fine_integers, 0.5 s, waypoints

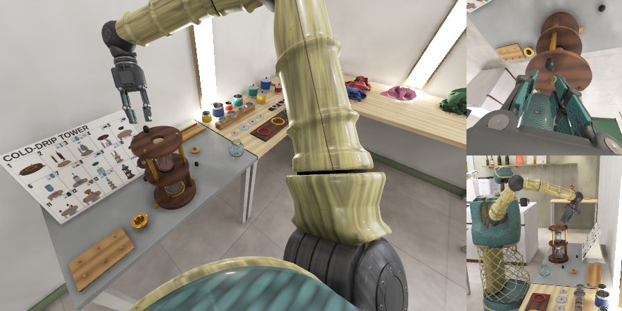R 702 -152 361, -47 20 -86, -40 -92 0, 34. Camera 114 -54 669, 56 -47 -68, -64 -77 0
70223,-15208,36129,-28658,6001,7956,3365

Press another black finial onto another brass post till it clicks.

74745,-11683,34547,-27859,7784,7827,3065
